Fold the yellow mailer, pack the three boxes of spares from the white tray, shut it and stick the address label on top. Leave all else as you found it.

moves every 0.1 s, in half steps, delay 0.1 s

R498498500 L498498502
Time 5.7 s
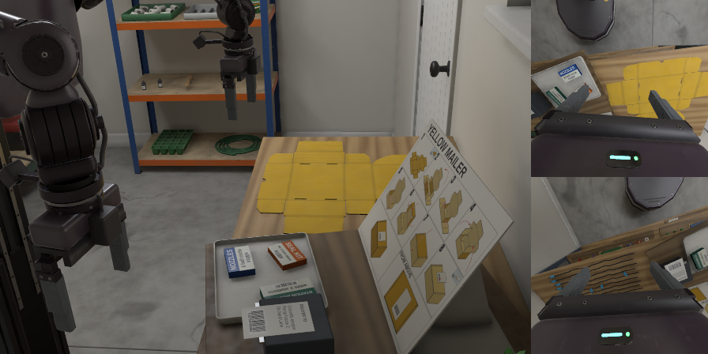C526 R443612390500600500533500594110e378504384 L484614559500600500533500594110e445513615

B500502501
B499509503
B499518506
B498526508
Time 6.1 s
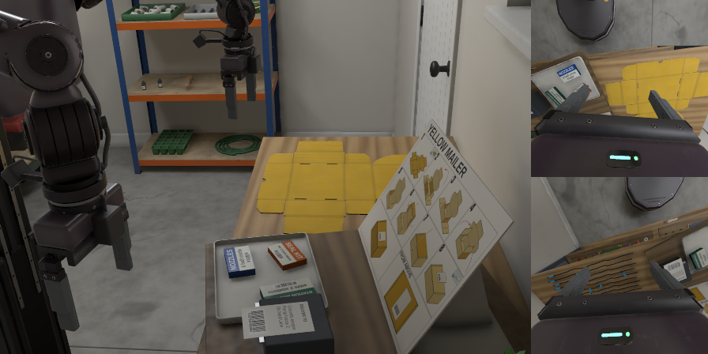C526 R445612392500600501533499595110e380504387 L484614563500600501532499595110e445513619

R500494514 B498534511
B497541514
B497547516
B496551517
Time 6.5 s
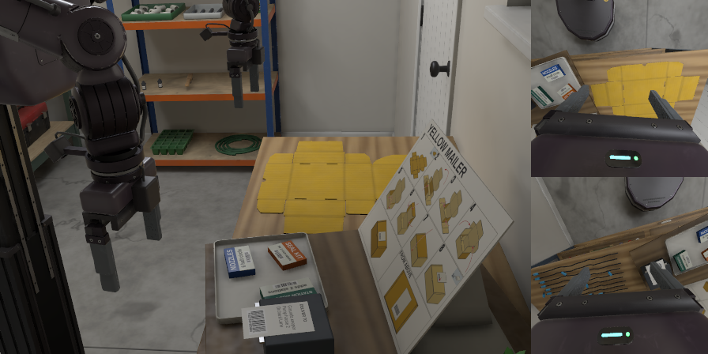C526 R454612414500600500529500596110e390504405 L486614586500600500528500596110e445514639

B496555517
B495558519
B495559519
B495558520
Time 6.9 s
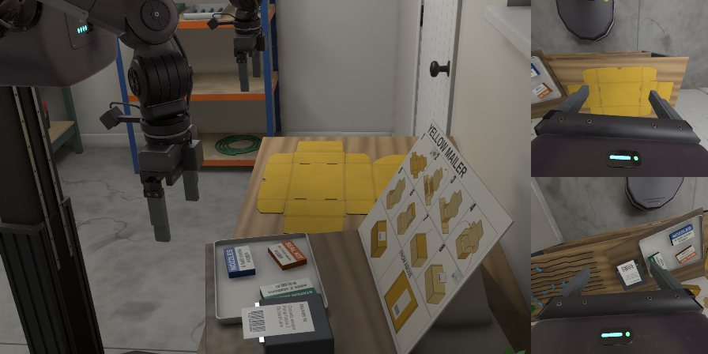C526 R466612443500600500523500597110e401504430 L488614616500600500523500597110e444513668

B496557519
B496555518
B496551516
L497498496 B496546515
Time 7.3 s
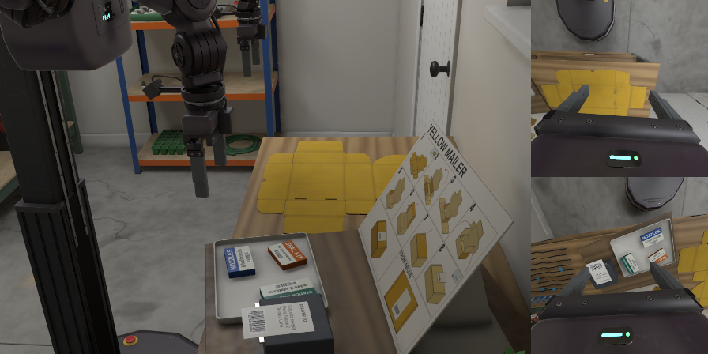C526 R475611473500600500518500598110e412504456 L488615647500600500517500598110e441514695

B497540514
B498533511
B499525508
B499517506
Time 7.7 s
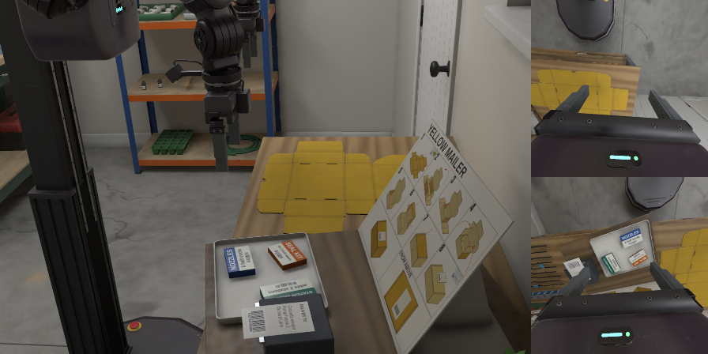C526 R480611491500600500514500599110e417504472 L487615666500600500514500599110e439513712

B499508503
hold
hold
hold
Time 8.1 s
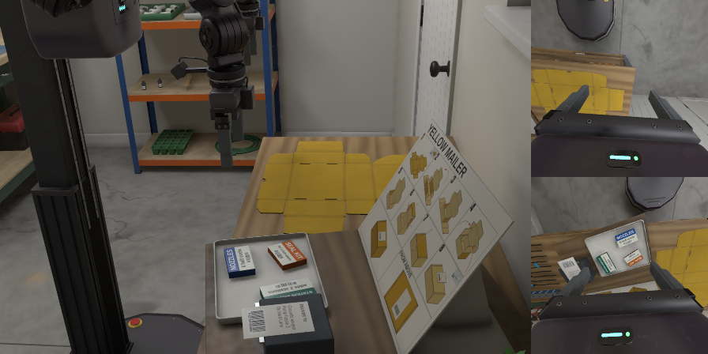C526 R481612493500600500514500599110e418504474 L486614667500600500514500599110e438513714

hold
hold
hold
R498502502 L498504504
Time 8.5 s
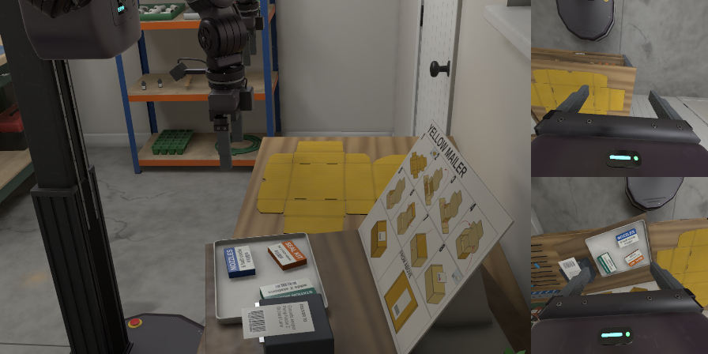C526 R481612493500600500514500599110e418504474 L486615668500600500514500599110e438513714

R496514500e506516503 L496514500e504512497
R496530498e504532502 L496528498e504530497
R496542498e506542503 L496540498e504540497
R498550500e510546501 L498550500e509542495
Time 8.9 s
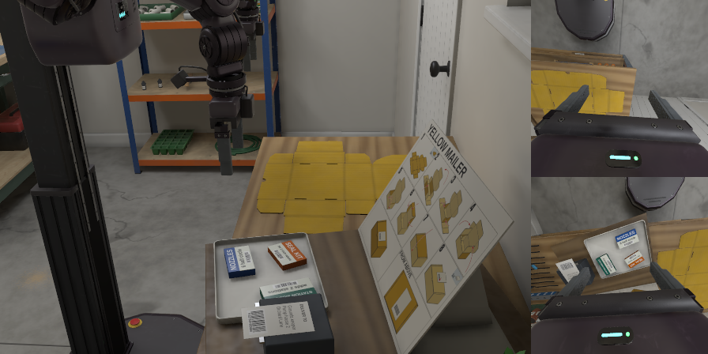C526 R481618493500600500514500599110e418510474 L486621668500600500514500599110e438519714

R498550500e510544501 L498548502e509540495
R498542500e506542503 L498542502e506538497
R498538500e504542502 L498540502e504538497
R496540502e504542502 L496540500e504540497
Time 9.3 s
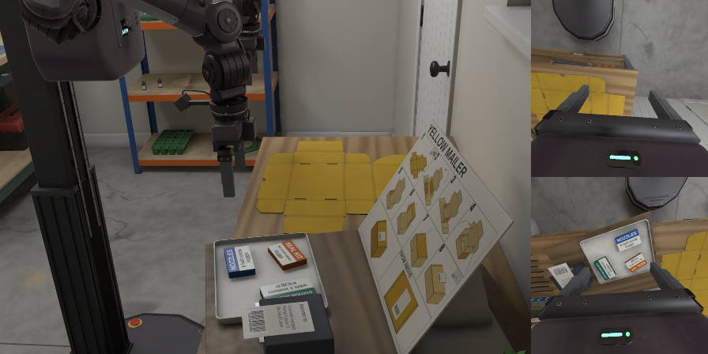C526 R481628493500600500514500599110e419520474 L486631668500600500514500599110e439529714

R496542502e506544503 L496540500e504542497
R498542500e506544503 L498542500e504542498
R498540498e504544502 L498540502e504542498
R498530500e502538502 L498530502e500538498
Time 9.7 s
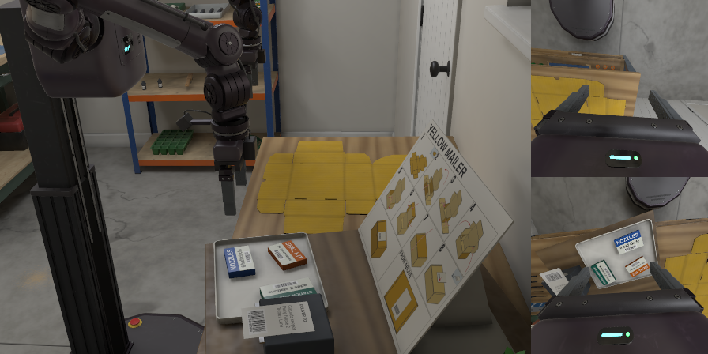C526 R481638493500600500514500599110e419529474 L486641668500600500514500599110e439539714

R498516500e500524502 L498516500e500524498
hold
hold
L496500502
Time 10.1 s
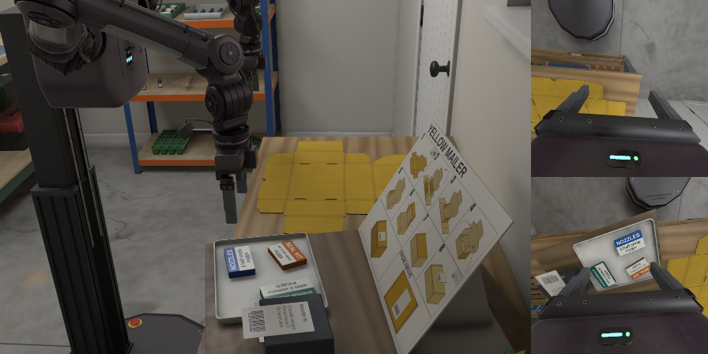C526 R481640493500600500514500599110e418532474 L486643668500600500514500599110e438542714

hold
hold
hold
L498498502
L498498504
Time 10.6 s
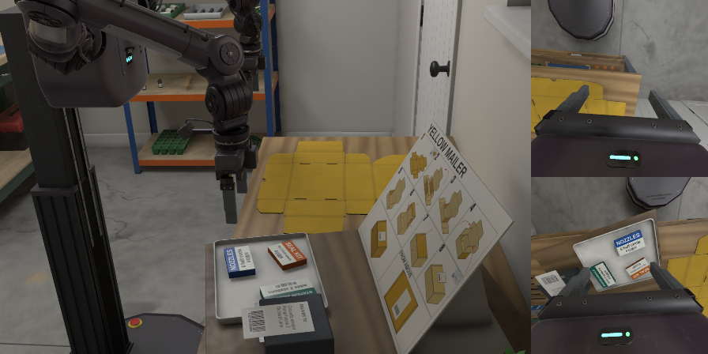C526 R481640493500600500514500599110e418532474 L486643668500600500514500599110e438542714

L497498508
L499496512500500498500e494498501
L500496514498502498500e490496503
L498496514498502498500e489498505
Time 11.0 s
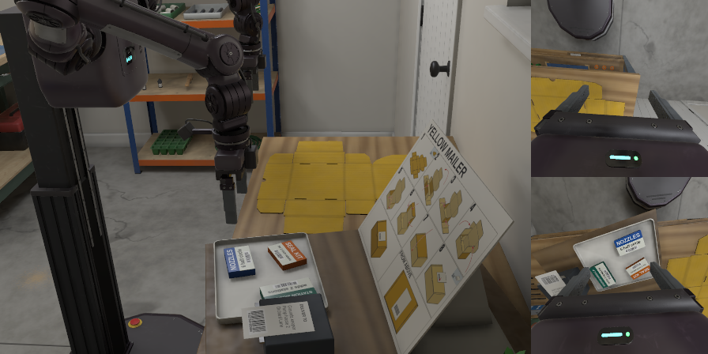C526 R481640493500600500514500599110e418532474 L487643670501600500514500599110e436542715

L498496516498502498500e489504505
L500498518498502498500e485502506
L500498518498502496500e483504506
L498496518497502496500e481504506
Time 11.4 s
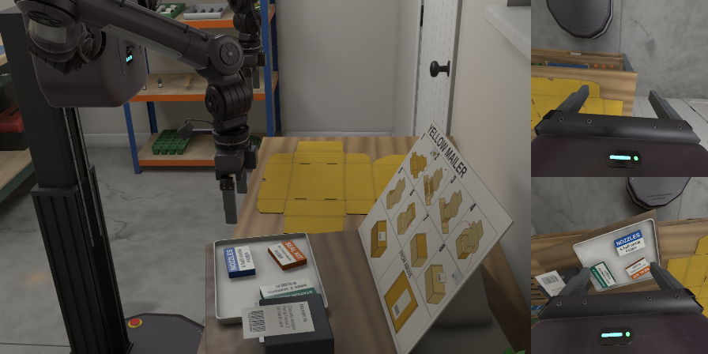C526 R481640493500600500514500599110e418532474 L487642673502600498515502599110e432544717

L496498518496504498500e483512508
L496500516496506498500e481512510
L497502512494506497500e483516508
L497502508494508497500e483520510
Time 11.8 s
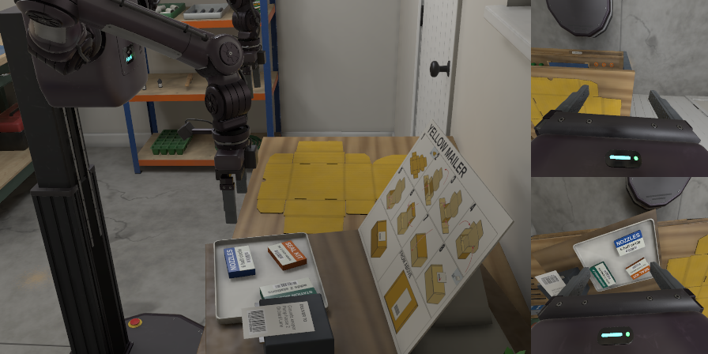C526 R481640493500600500514500599110e418532474 L487642676504600495519504598110e427547720

L496504503495510495500e481522510
L496506500493510495500e481526510
L498508496490512497500e487536510
L499510490492516497500e495542509
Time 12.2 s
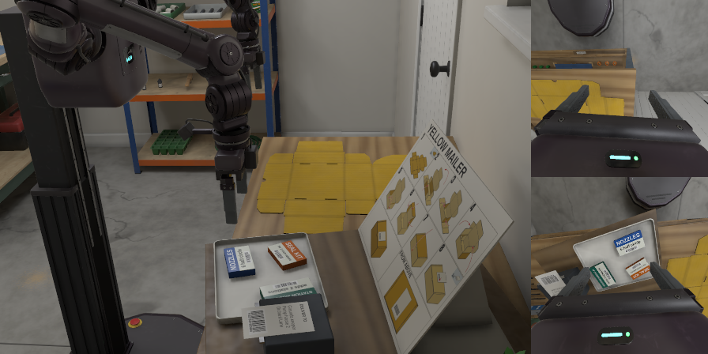C526 R481640493500600500514500599110e418532474 L487644677507599489526509596110e423552722

L500510484493518495500e495542507
L503510478491518495500e495542507
L505508474491520495500e503542504
L506508470493524495500e512540503
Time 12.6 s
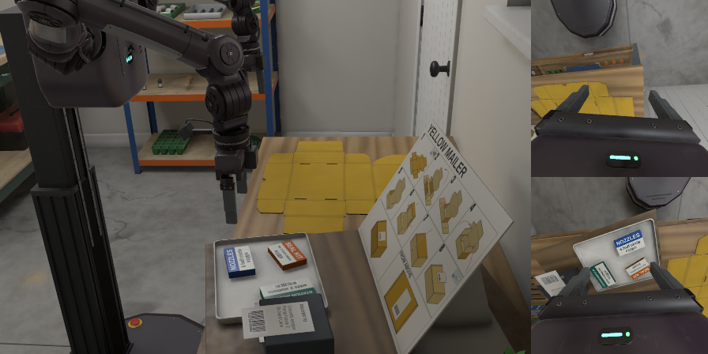C526 R481640493500600500514500599110e418532474 L488646673508598481540515591110e422559723

L506508466493526493500e516536500
L508508463493526493500e516534498
L511506459493528491500
L509504459495530491500e525536497
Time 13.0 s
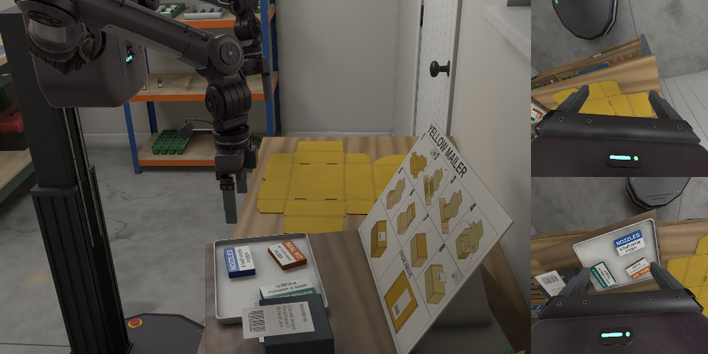C526 R481640493500600500514500599110e418532474 L490648665508596474558517580110e425566723

Re504498502 L511500461497532492500e531526494
L513498461499532492500e535518494
L515496459499538490500e541512491
L515494459501540488500e546510487
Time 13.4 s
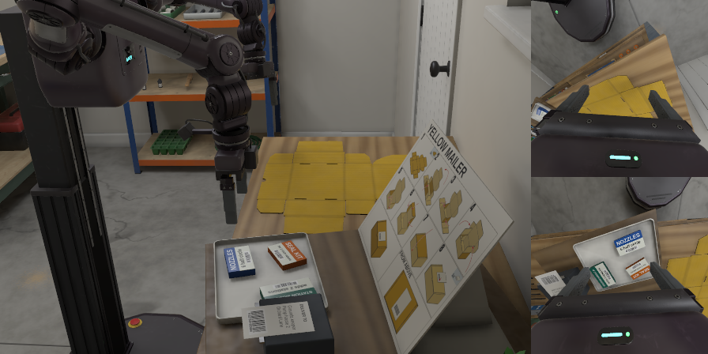C526 R481640493500600500514500599110e418532475 L493649657507595470575515565110e431570721

L514494467503534488500e542502489
L511494475505532491500e538498488
L513490479505532491500e538492488
L512492483507530491500e536486488
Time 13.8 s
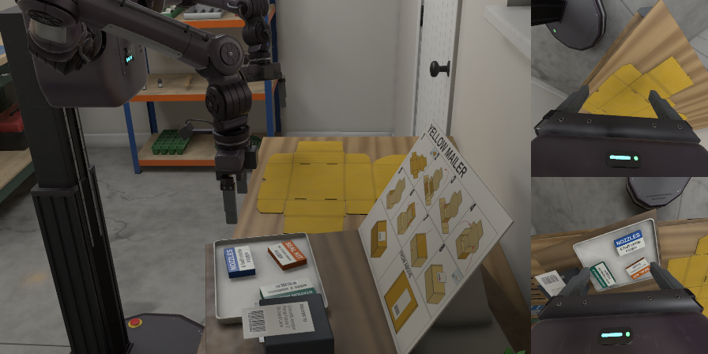C526 R481640493500600500514500599110e418532475 L496648650506595471590507542110e438570719

L513490490509528491500e534482488
L515490494509528491500e532484488
L514488498511526491500e528482487
L512488501511524491500e524478489
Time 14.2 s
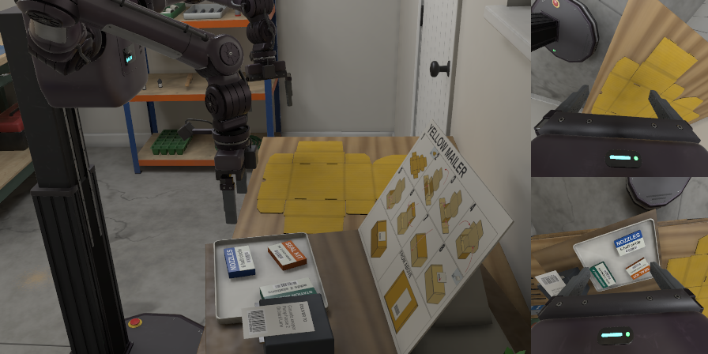C526 R481640493500600500514500599110e418532475 L500646648507597476598499521110e444566716

L511488505511522491500e519476490
L511488509511520493500e520478488
L511488511511518493500e518478488
L513488512511516493500e518474486
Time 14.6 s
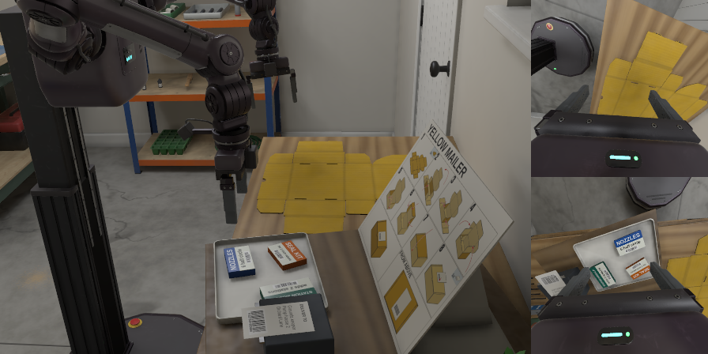C526 R481640493500600500514500599110e418532474 L503643649509598483600492504110e447561714

L511488511511514495500e513476491
L509488513511512495500e511478491
L507488513509510495500e511482489
L507490511506508497500e509488493
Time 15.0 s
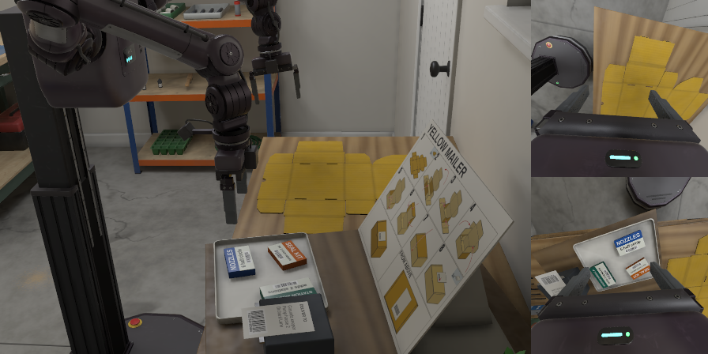C526 R481640493500600500514500599110e418532474 L506641652512599489599488493110e449556713

L505492509506508497500e509488493
L503494508e507488493
L502494504502504498500
hold
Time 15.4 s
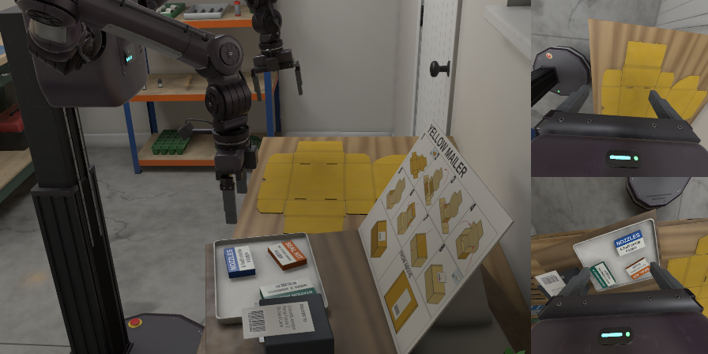C526 R481640493500600500514500599110e418532474 L507639654513599493598486488110e449554712

L498498502
hold
hold
hold
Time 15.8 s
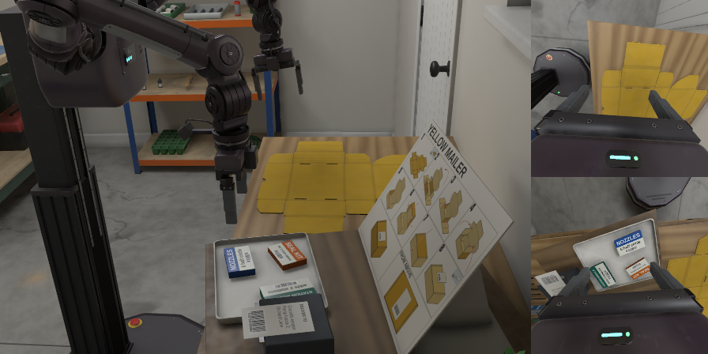C526 R481640493500600500514500599110e418532474 L507639654513599493598486487110e449554712

hold
hold
L496498498
hold
L496498500
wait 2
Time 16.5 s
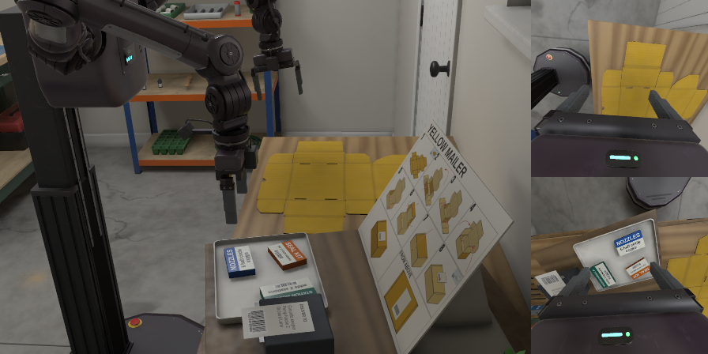C526 R481640493500600500514500599110e418532474 L507639654513599493598486487110e449554712

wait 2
R496498498
R495496491500502498500
R493494487500504498500
R492494483500504498500
R490494479500504496500
